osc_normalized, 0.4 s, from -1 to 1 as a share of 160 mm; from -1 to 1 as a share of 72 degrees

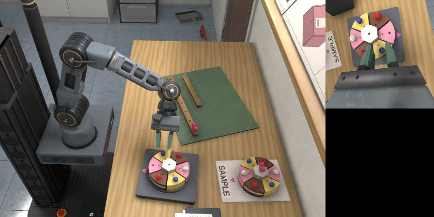R 443 -197 110, -7 -71 -70, -99 10 -1, 28. Base. Camera 467 -886 1002, -3 70 -72, 100 4 0

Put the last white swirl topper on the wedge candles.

[0.130, 0.625, 0.032, -0.001, -0.011, 0.236, 0.40, 0.000, 0.000, 0.000]
